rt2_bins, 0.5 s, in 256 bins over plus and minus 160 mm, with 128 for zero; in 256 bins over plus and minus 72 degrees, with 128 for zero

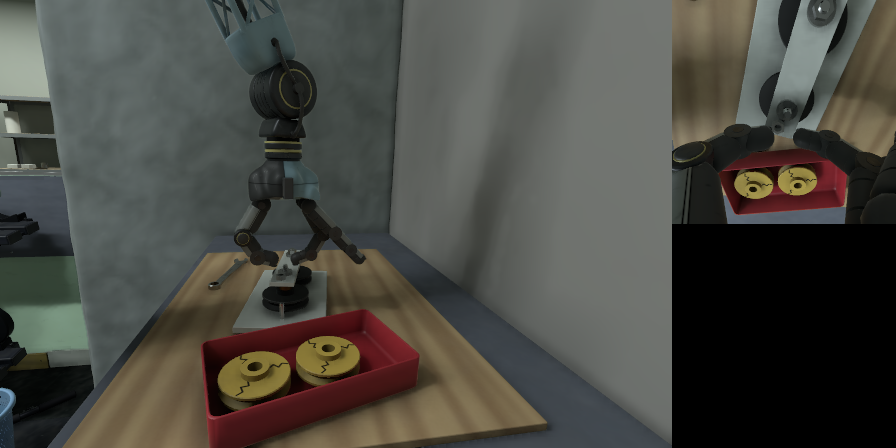R 630 163 114, 0 1 -100, 99 10 0, 19, tips 0 -23 158, 30 125 157, 0 20 160, -30 125 157. Camera 629 -373 299, 16 96 -21, 99 -16 2

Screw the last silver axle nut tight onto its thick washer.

0 126 126 125 128 128 127 223 128 128 128 128 128 128 128 128 128 128 128 128
